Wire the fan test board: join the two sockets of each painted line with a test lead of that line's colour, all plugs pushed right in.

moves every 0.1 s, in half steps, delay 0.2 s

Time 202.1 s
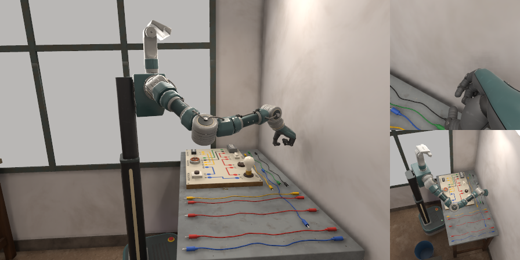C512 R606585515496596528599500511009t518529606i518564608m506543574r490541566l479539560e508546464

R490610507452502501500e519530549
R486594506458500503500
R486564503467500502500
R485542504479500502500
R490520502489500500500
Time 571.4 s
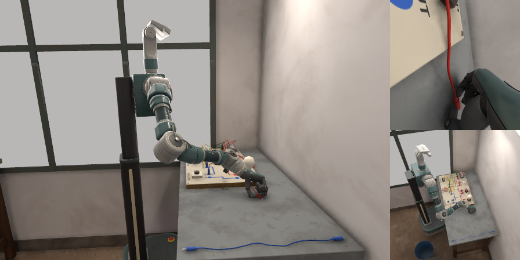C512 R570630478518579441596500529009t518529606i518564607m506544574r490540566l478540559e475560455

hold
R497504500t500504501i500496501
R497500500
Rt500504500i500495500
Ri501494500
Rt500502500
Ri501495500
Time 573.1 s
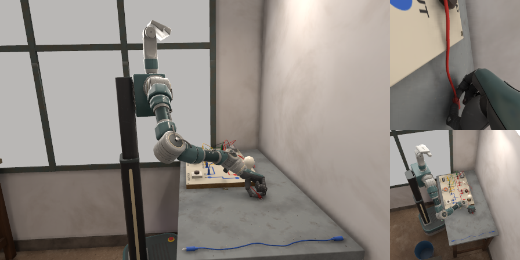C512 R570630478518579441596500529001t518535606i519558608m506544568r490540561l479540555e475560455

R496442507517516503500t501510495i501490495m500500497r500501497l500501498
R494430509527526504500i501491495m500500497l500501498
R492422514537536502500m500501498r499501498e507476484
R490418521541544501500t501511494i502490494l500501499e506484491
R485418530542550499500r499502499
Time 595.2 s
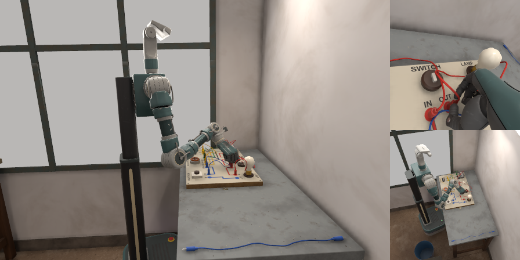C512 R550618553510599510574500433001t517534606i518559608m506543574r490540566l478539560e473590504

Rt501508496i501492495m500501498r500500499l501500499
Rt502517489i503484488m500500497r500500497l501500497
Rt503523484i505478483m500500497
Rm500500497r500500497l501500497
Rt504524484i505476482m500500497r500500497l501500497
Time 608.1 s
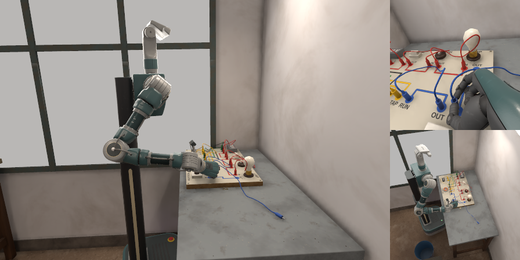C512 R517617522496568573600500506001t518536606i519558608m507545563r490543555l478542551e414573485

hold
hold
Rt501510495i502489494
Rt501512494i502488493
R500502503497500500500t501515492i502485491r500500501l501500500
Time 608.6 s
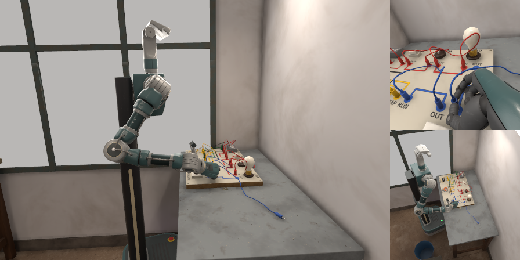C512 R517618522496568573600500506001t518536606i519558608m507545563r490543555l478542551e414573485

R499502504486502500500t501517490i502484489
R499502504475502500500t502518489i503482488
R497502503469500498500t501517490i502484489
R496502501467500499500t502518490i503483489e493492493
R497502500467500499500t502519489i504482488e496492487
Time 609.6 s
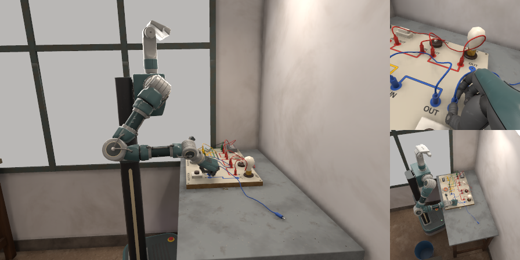C512 R516619521498591542600500505001t520536607i519558608m507545563r490543556l478542551e413572485

hold
hold
hold
R500506500t501523484i504478484
R499510499500498500500t502524483i505477483
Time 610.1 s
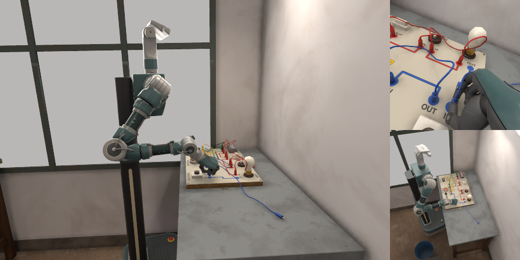C512 R516619521498594534600500505001t520536607i519558608m507545563r490543556l478542551e413572485

R499514499
R499516499
R499514499
R497516500
hold
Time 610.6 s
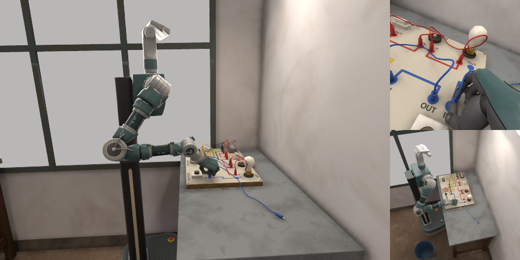C512 R516620520499594534600499505001t520536606i519558608m507545563r490543556l478542551e413572484

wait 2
R499506501t501522485i505479485m500500501
R499500501t499512493i502489493m500499505r499500503l501498502
R500500503t498499499i500501498m500499506r500496506l500499504
R500498503496500501500t497494500i499506500m500498508r500498505l500498505
R499490507476500502500t498492501i499507500m500499506r500498506e509510506
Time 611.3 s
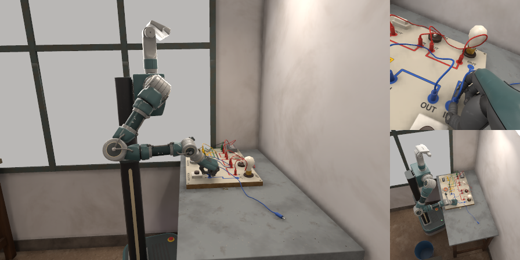C512 R516620520498594534600500505001t520536607i518558608m507545564r490543557l478541552e413571484

R500482508458500501500i499506500m500500505l500500502e514516514
R502484507467500499500t500498500i500502500r500500502l501500502e510514513
R500492503486500500500r500500502e506506506
R500500500497500500500l501500502e501500499
Ri500499500l500500502e500500497
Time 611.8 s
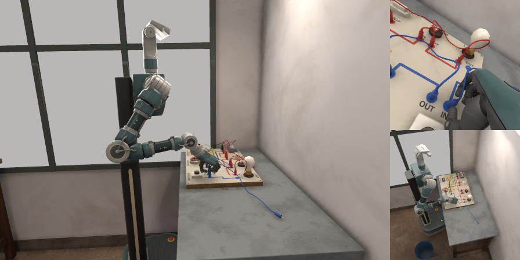C512 R516618521498599515600501506011t517528607i517566608m507543574r490540565l478539557e415574487

hold
hold
hold
hold
hold
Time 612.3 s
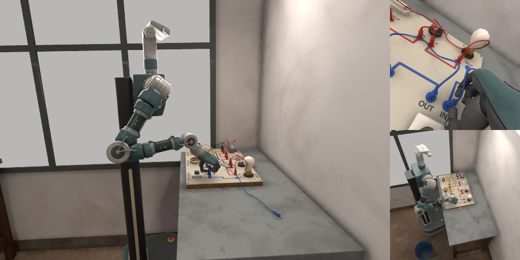C512 R516618520498599513600501506010t517529606i518565608m507544574r490540566l478539560e415574487

hold
R500498503t500502500i500498500
R500498503500498497500t500505500i500495500
hold
Ri501495500
Rt500502500i501495500
Rt500502500i501495500
Rt500502500i500495500
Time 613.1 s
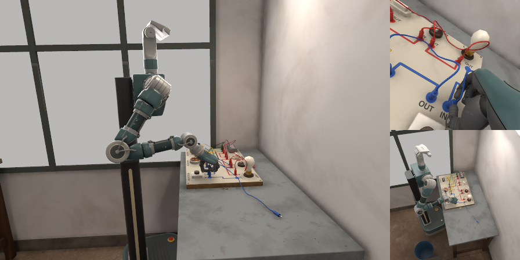C512 R516617520499599513600500506003t518533607i518560608m507544574r490540566l478539560e415574486

Rt501503498i501495498r500500499
Rt502514492i503486491m500500497r500500497l501500498
Rt503523485i505479484
Rt503526482i505477481m500500497r500500497l501500497
Rm500500497r500500497
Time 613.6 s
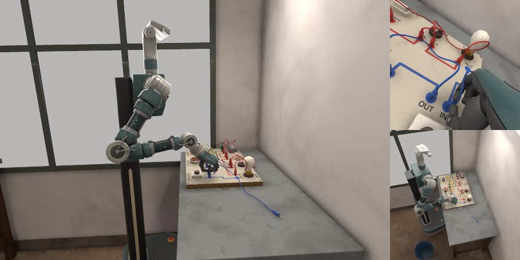C512 R516617520499599514600500506001t518534607i519556609m507544573r490540565l479539559e415574486

Ri506476481m500500497r500500497l501500498
Rm500500497r500500497l501500498
R503502503m500500497r500500497l500500498
R503504503
Rt504526481i506475480m500500497r500501497l500500498
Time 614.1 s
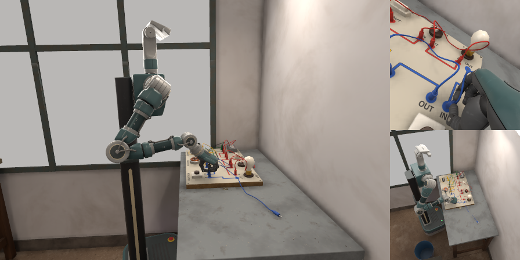C512 R516617520499599514600500506001t517534607i519556609m507544568r490540561l479539555e415574486

hold
hold
Rm500501498r500501499l500501499
hold
R500508503
R497512503r499501499l500501499
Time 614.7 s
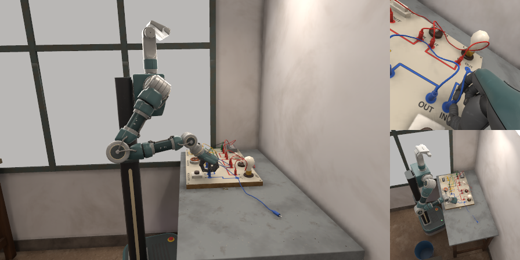C512 R517617520499599514600500506001t517535607i519556609m507544563r490541557l479540552e415574486

R497516503
R497522503
R496524501r500502500l500501500
R497526500
hold
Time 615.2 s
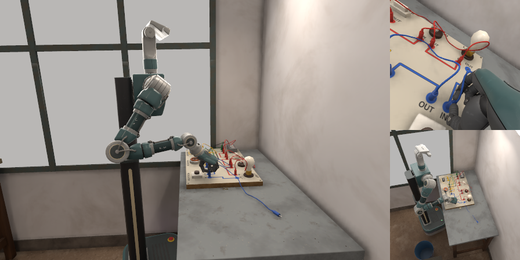C512 R516618521500599514600499506001t518535607i519556609m507545563r490542556l478541551e415574487

hold
hold
R499510501t504526482i506475481
R500502503t502519488i504482487m500500502r500499501l501499501
R500500503t501507496i501496495m500498507r500499504l501499503
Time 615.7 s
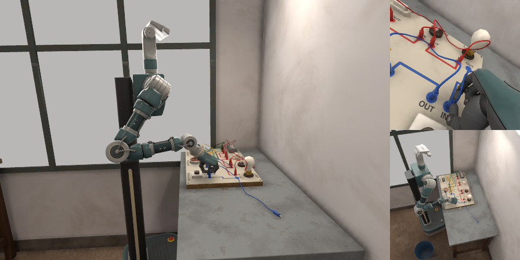C512 R517619520500599514600499506001t518535607i519556609m507545563r490543556l478542551e414574487

R501500501t500496499i499507498m499499507r500496507l501498504
R500496497t500494500i499509499m499500506r500498508l501498507
R501488493t500493501i499509501m500500502r500499505
R503478486t500497500i500503500m500500502r500500502
R508468480500498500500m500500502r500500501l500500501
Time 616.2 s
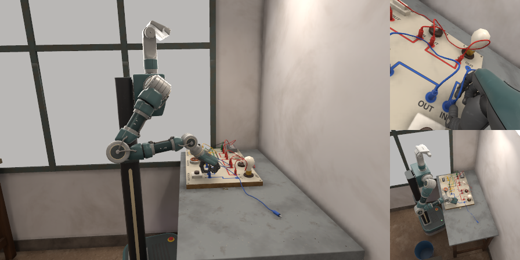C512 R517618520499599514600500506008t518531606i518563607m506544571r490540564l479539558e415574486

R522460474503494500500i500499500m500500503
R541456470506492500500
R567458462506490500500
R586462458503486500500
R600470452496486499500
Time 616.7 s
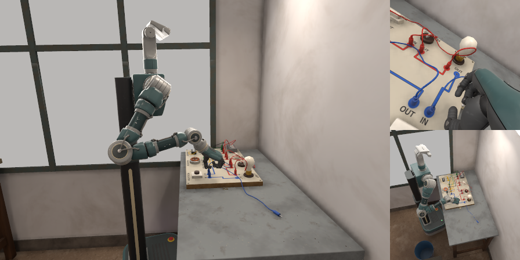C512 R523609513499599516599500510010t518529606i518565608m506543574r490540566l479539559e421572477

R604476445486488497500
R602482438474492492500
R597488432467496488500
R589494428463498486500
R585498424459498485500
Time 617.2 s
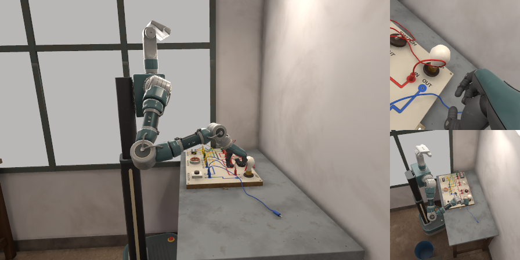C512 R550602498501600505598499521010t518529606i518565608m506543574r490540566l479539559e448570462

R581504417456498482500
R576510413456498482500
R566522408456496485500
R557532407456494485500
R540546407457492487500
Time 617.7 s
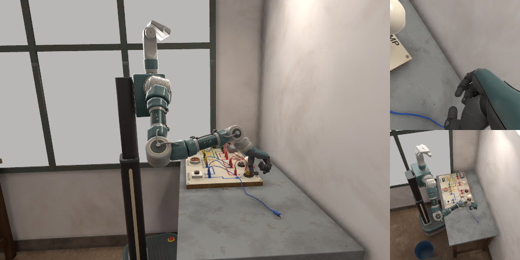C512 R572603474514594468597494524010t518529606i518565608m506543574r490540566l479539559e464566457

R521556412459490491500
R502564426466490495500
R489562442473490499500
R482550461480490500500
R484532476487492502500
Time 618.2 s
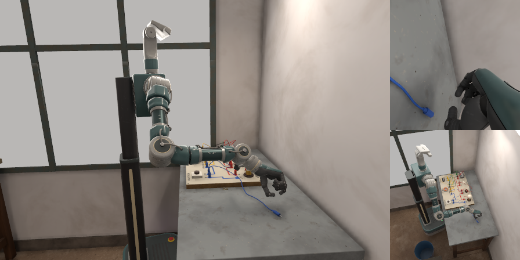C512 R580616450524576440594497534010t518529606i518565608m506543574r490540566l479539559e467565457

R489518492
hold
hold
hold
hold
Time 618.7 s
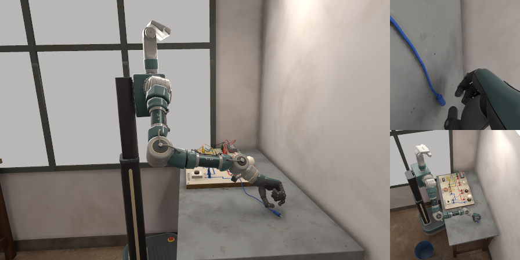C512 R578622446526572435593501538010t518529606i518565608m506543574r490540566l479539559e464566457

hold
R496496501
R494496500
hold
R499496501499500499500
hold
R497498503
R496504501500498500500
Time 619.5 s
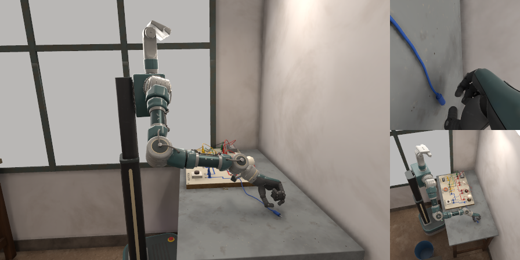C512 R578621445526572435593501538010t518529606i518565608m506543574r490540566l479539559e464566457

R496512501500494500500
R497522500501490499500
R496528501501488499500
R496528501
R497524503500496500500
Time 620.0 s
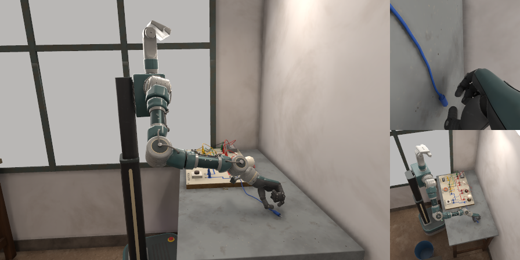C512 R578624446529572437591500541010t518529606i518565608m506543574r490540566l479539559e464565457

R499520504
R499514501
R499508501
hold
R497506500
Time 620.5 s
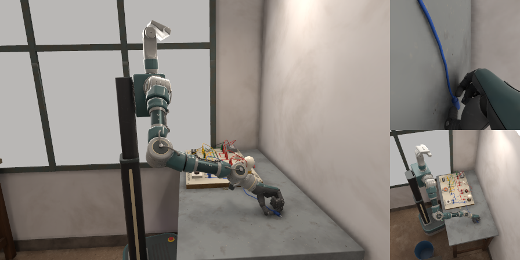C512 R578630446531572438589500545010t517529606i518564608m506543574r490540566l479539559e464566458

hold
Rt501501501
Rt500504501i500496501
R497504500
R497504500t501504500i501495500
Rt501503500i501495500
Ri501495500
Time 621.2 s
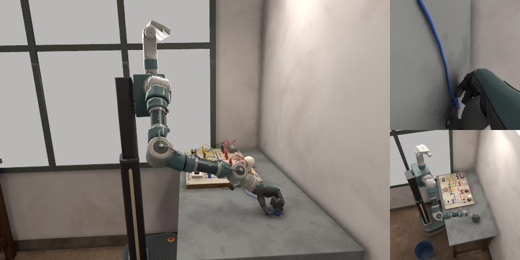C512 R578630446532572438589500545006t517532606i518563608m506543574r490540566l479539559e464567458

Rt500502500i500495500
Rt500499500i500495500
Rt500499499i500498499
Rt501503498i501495497m500500498r500500498l500500499
Rt501508496i501492496m500500497r500500497l501500497
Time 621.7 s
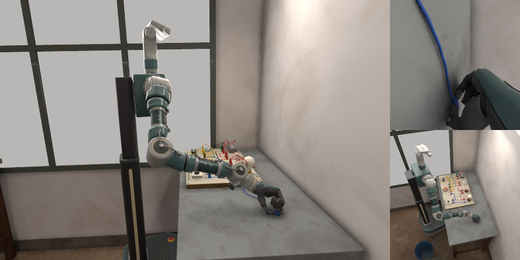C512 R578629446532572438589499545002t517534607i518559608m506543574r490540566l479539559e465566458

Rt501508496i502492496m500500497r500500497
R494500500t502513493i503487493m500500497r500500497l501501497
R494494500t503518489i504482488m500500497r500500497
R494480503503502500500t502519489m500500497r500500497l500500498
R494462506507502498500i504482489m500500497r500500497l500500498
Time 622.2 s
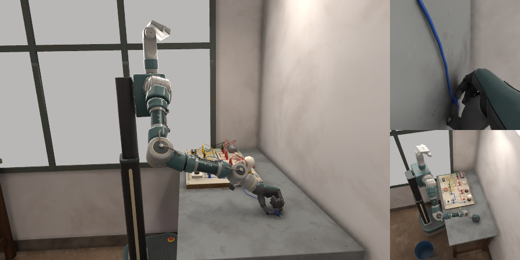C512 R578630446531572438589500545001t518535606i518558607m506543570r490540562l479539556e464566458

R493444513516506498500t501515492i503486493m500500497l500500498
R488432524528510497500t500510494i502490495m500500497r500501497l500501498
R484424540541514495500t500510495i502491495m500500497l500501498
R475424554552518495500m500501498l500501498
R470430568559520496500t501512493i502489493m500501498r499501499
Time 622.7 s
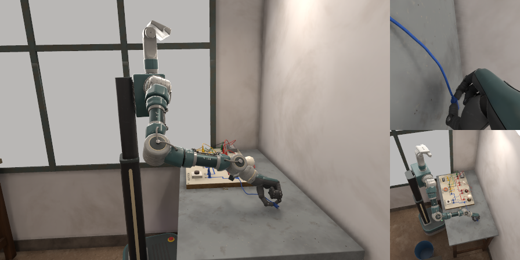C512 R576619448530578446591494541001t518534607i518557608m507543565r490540558l479540553e462561453

R467440580564522498500t501514492i502487492m500501499l500501499
R466450587565524499500t502516490i503485490r500502499
R463462592565524499500t502518489i503484489
R462474600565524499500t502520487i503482487
R462482602564524500500t503521486i504481486
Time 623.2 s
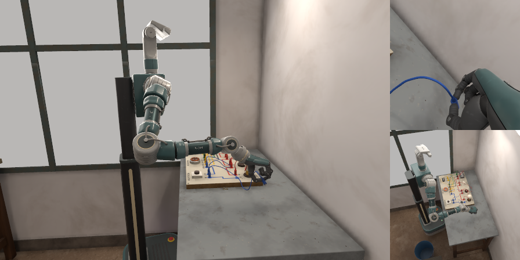C512 R569603468526596488596475514001t518535606i520557608m507545563r490542556l478542551e453561453

R462492602564524503500t502517490i503484490
R462502602565522505500t501513493i502488493m500501499r499501499l500500499
R462514600562522505500t501510495i502491495
R465524597561522506500
R467538585555520506500l500500501
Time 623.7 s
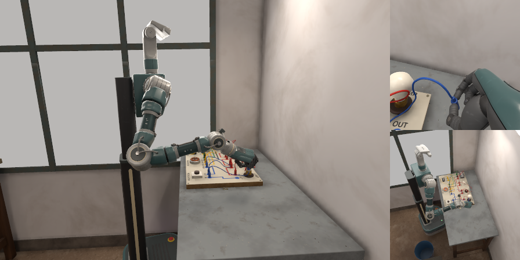C512 R559600496528588537595479478001t518535607i518557608m506545562r490543556l478542550e442576471

R474550570545516505500
R482554547533512504500
R491550527520506503500e485500513
R495538511508502500500e494494489
R497526503e500494486
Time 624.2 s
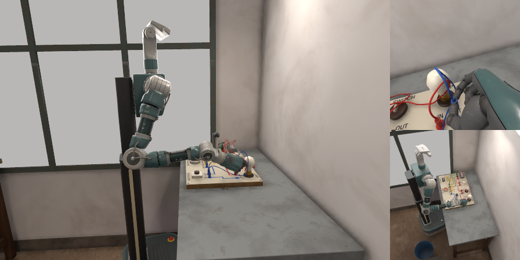C512 R552609517534566567590499456002t518535606i519557608m506546562r489544555l477542551e431584492

R499512501e501498493
Re503498497
hold
R499500501
hold
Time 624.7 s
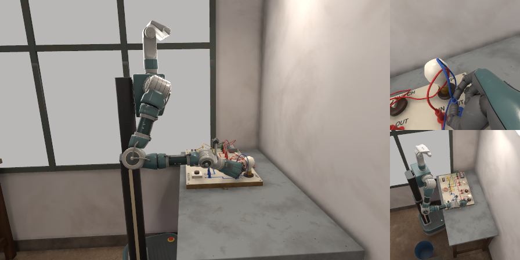C512 R552615519534563570590500456002t518535606i519557608m506546562r489544555l477542551e431583490

R499500501494502503500e501500499
R497502500487502507500e504502499
R497502500485502507500e506502500
R500504500t501509495i501492495m500500501l501500500
R503504503
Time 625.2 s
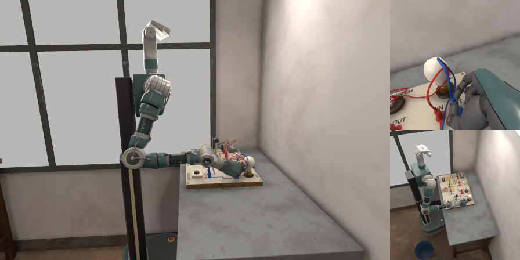C512 R551616518533568566589501455002t518535606i519557608m506546562r489544555l477542551e431583491

R503506503
R503506503
R503506503
R501506501
R500506503
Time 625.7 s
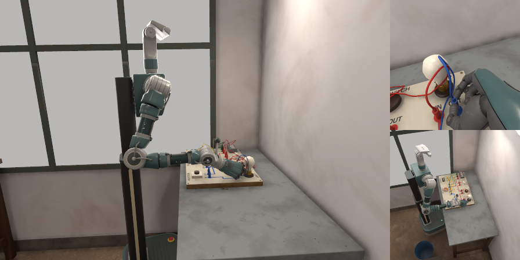C512 R552617518533570564589500454002t518535606i519557608m506546563r489544555l478542550e432584491

R499504501
R499502501
hold
hold
R500500503489500506500
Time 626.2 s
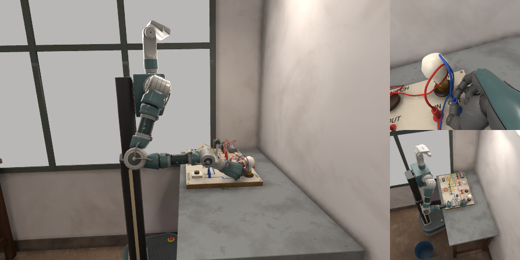C512 R552618518533570564589500454002t518535606i519557608m506546563r489544555l478542550e432584491

R499502504478500512500e513508507
R499500504473500513500e518506498
R499500501470500513500
R500500500472502515500t501508496i501492496r500500501
R499500501472502515500
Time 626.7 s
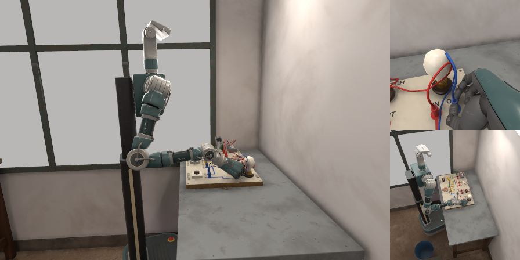C512 R552619518527581553589500455002t518535606i519557608m506546563r489544555l478542550e435585492

R499500501472500515500
R499500501473500513500t501509495i501491495
R499500501483500509500t501508496i501492496
Rt500508496
Rt500509495i501491495
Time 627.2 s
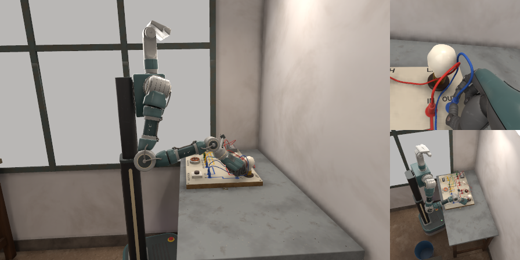C512 R552619517516594531589500454002t519535606i519557608m506546563r490544556l478542551e441588497

Rt500511494i501490494
Rt501515492i503486492
R497504500t501520487i504482487
R496508499500498500500t502523485i505479485
R496512499t502524484i505478484e497496489
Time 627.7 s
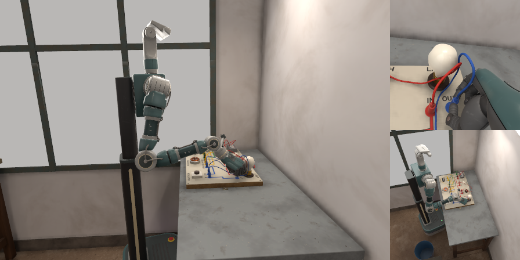C512 R552619517516594530589500454002t519535606i518557608m506546563r490544556l478542551e442588497

R496514499e497496492
R496512499e496498496
R497514500e496500499
R497514500
hold
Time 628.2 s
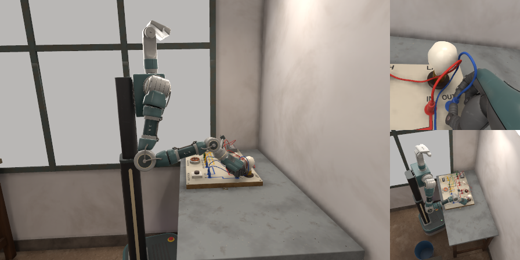C512 R551621517516594531589499455001t519535606i519558608m506546563r490544556l478542551e441588496

hold
R499506501t500513493i502488493
R499502501t499500500i500499500
R499500501t500499500i500501500
R499498501496500501500t500498500i500502500
R500488506478500512500t500498500i500503500
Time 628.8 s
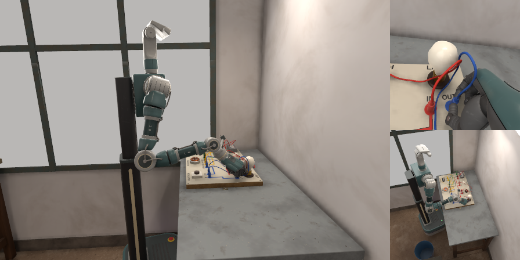C512 R551621517515594531589500455002t519534606i518558608m506546563r490544556l478542551e442588496

R503478508464502520500t500497501i500503500
R503480508471502516500t499496500i499505500m500499504r500498503l500498503
R500490503m500498507r500499503l500499503
Rt499499500m500498507r500498506l501498506
R497498500t499500500m500500506r500500504l501500504
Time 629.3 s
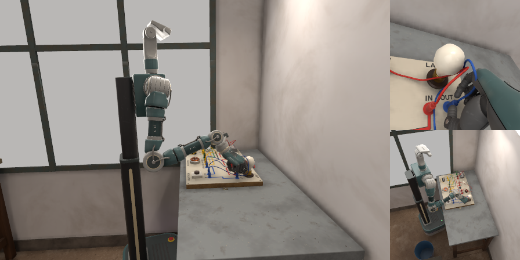C512 R552618517505599512589501454009t519530606i518563608m506545565r490542558l478541552e449590498

Rm500500505r500500503l500500503
Rt499503500i500497500r500499504l501499503
R499500501499498499500t500505500i501495500
Ri501495500
Rt500503500i501494500
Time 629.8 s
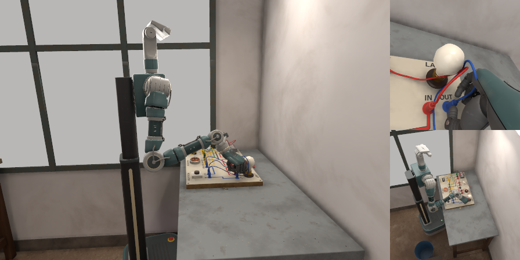C512 R552618517505599512589501454007t518531606i518563608m506543574r490541564l479539558e450590498

Ri501495500
Rt500501500i501494500
Rt500502498i500496497
Rt501512493i502488492m500500498r500500498l500501498
Rt503521486i504482485m500500497r500500497l501500497
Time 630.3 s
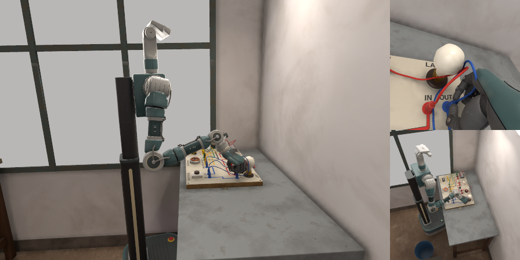C512 R552618517506599512589500455001t518533607i519556609m506543574r490540566l479539559e450590498

Rt503523484i505480484m500500497l501500497
Rt503525483i505477483m500500497r500500497l501500497
Rm500500497r500500497
Rm500500497l500500498
Rt503525482m500500497r500501497l500500498
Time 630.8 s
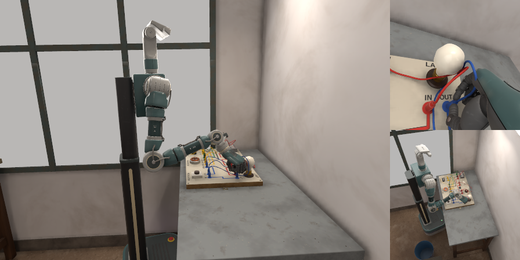C512 R551618517506599512589500455001t518534607i519556608m507544570r490540562l479539555e450590498

R497504503
R497508503500500497500m500500497r500501497l500501498
R499512504
R499516504
R499518504m500501498r500501499l500501499
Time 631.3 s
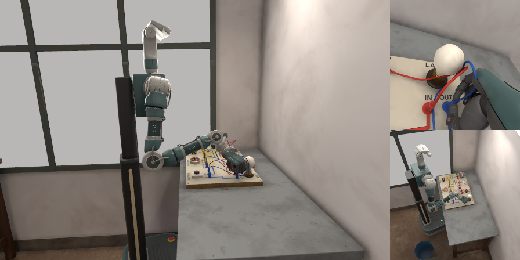C512 R551618517507599512589499455001t518534607i519556609m507544565r490541558l479540552e449590498

R497520503
R496518501
R496520501
hold
hold
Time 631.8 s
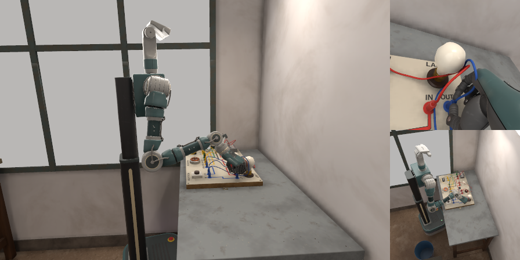C512 R551619517508599512589498455001t518535607i519556609m507545563r490542557l478541551e448590498

R497510503t502519488i504481487r500501499l500501500
R499502501t501507497i501493497l500501500
R499500501t500499500i500501500r500499500l500499500
R499498501499500501500t500499500r500499501l500499500
R496496499t500498500i500503500
